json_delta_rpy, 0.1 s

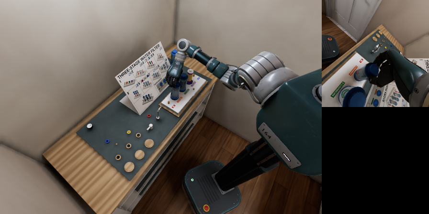R 120 -565 184, 1 1 -100, 79 61 1, 42, tips 15 18 124, 21 74 125, 4 75 126, -12 68 122, -28 70 109. Base. Camera 480 54 954, -22 -52 -82, -92 39 0

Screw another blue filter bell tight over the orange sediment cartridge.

{"arm": {"position": {"x": -0.7, "y": 0.3, "z": 0.3}, "rotation": {"roll": 0.0, "pitch": 0.0, "yaw": -7.1}, "grip": 0.26, "thumb": {"thumb_x": 0.0, "thumb_y": 1.3, "thumb_z": 0.4}, "index": {"index_x": 0.2, "index_y": -1.5, "index_z": -0.5}}}
